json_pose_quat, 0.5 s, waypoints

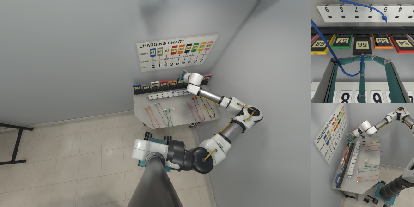R 683 -120 191, 57 21 -80, 8 95 30, 9, tips 0 -12 199, 9 7 199, -8 5 197. Base. Camera 36 3 1099, 35 8 -93, 20 -98 0
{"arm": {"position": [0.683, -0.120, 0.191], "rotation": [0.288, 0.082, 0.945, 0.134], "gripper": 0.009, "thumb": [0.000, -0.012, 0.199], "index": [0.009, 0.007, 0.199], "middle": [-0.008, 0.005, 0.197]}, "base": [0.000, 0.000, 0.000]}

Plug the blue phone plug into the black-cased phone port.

{"arm": {"position": [0.680, -0.122, 0.204], "rotation": [0.211, 0.084, 0.969, 0.097], "gripper": 0.000, "thumb": [0.000, 0.000, 0.195], "index": [-0.004, -0.002, 0.194], "middle": [0.001, 0.000, 0.194]}}
